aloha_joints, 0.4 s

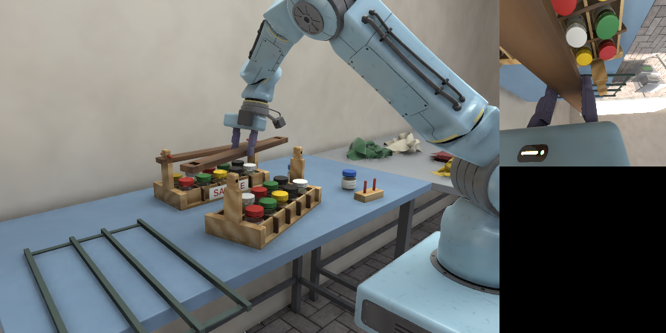R joints -49 45 -65 100 -98 -89 71, 550 125 188, -5 25 -97, -98 -21 0, 37. Torso joints 519. Base. Camera -93 696 383, 72 -64 -26, -67 -75 0
[-0.862, 0.783, -1.126, 1.746, -1.704, -1.558, 1.240, 0.52, 0.519, 0.000, 0.000, 0.000]

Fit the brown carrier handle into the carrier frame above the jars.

[-0.782, 0.760, -1.169, 1.848, -1.738, -1.549, 1.018, 0.01, 0.519, 0.000, 0.000, 0.000]
